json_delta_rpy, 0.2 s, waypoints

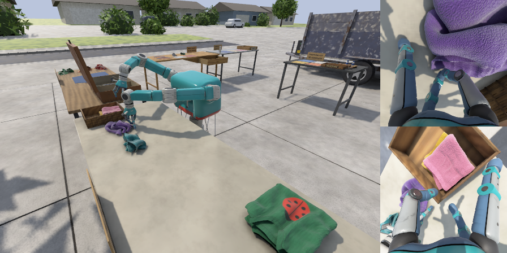R 572 -239 168, 37 1 -93, -93 1 -37, 34, tips 0 -24 123, 92 0 112, 0 23 123, -97 0 108. L 574 -26 28, 3 -7 -100, 100 -4 3, 0, tips 0 3 123, 80 0 120, 0 -3 126, -77 0 121. Base. Camera 892 1174 640, -50 -72 -49, -82 58 -1

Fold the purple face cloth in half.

{"right": {"position": {"x": 0.1, "y": 0.0, "z": -0.2}, "thumb": {"thumb_x": 0.0, "thumb_y": 0.2, "thumb_z": -0.1}, "index": {"index_x": 3.9, "index_y": 0.0, "index_z": -3.9}, "middle": {"middle_x": 0.0, "middle_y": 0.3, "middle_z": 0.1}, "ring": {"ring_x": 0.1, "ring_y": 0.0, "ring_z": 0.1}}, "left": {"position": {"x": -7.0, "y": 4.2, "z": 9.6}, "rotation": {"roll": 0.0, "pitch": 0.1, "yaw": 0.0}, "thumb": {"thumb_x": 0.0, "thumb_y": -15.1, "thumb_z": -10.0}, "index": {"index_x": 4.4, "index_y": 0.0, "index_z": -2.9}, "middle": {"middle_x": 0.0, "middle_y": 27.2, "middle_z": -19.0}, "ring": {"ring_x": 1.3, "ring_y": 0.0, "ring_z": 0.3}}, "base": {"forward": -0.2, "left": 0.0, "turn_left": 0.0}}
